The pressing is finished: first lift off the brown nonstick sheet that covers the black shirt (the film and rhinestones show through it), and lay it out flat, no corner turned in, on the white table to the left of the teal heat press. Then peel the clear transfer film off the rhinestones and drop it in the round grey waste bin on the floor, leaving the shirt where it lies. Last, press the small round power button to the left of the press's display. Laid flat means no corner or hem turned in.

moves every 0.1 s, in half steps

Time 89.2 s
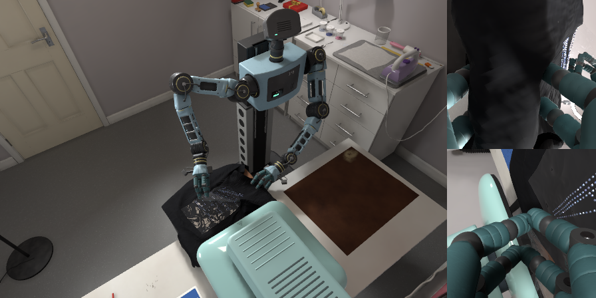C549 R455771425507541409515590541000t516503628i519512634m481504632r481494632e439681510 L517797452422518441485402489038t518520631i519465631m481465631r481520631e603758541

R447498477498514504500
R445496477498514504500
R443496477496514502500i500458471
R443498475496514502500
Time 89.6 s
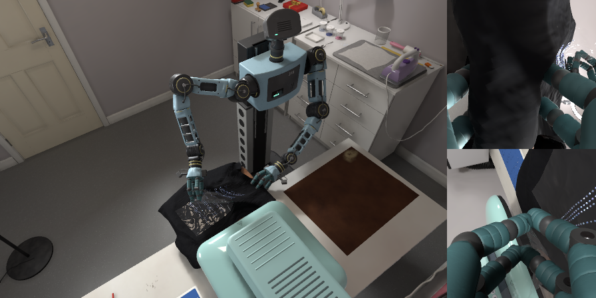C549 R446771421500540409517590540000t516503628i519512634m481504632r481494632e439682509 L517797452422518441485402489038t518520631i519465631m481465631r481520631e603758541

R447498477496514502500
R447498477496514504500
R447496477496514504500
R448498479496514502500
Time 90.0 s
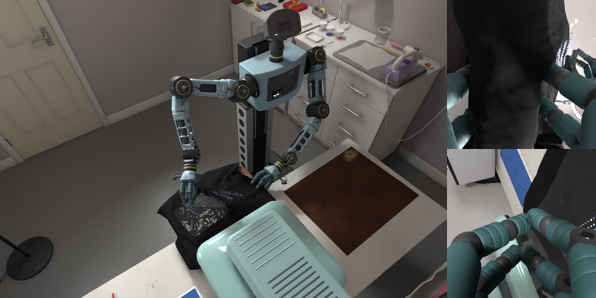C549 R438772418494539408520591537000t516503628i519512634m481504632r481494632e439684508 L517797452422518441485402489038t518520631i519465631m481465631r481520631e603758541

R462496485
hold
R486496498
hold
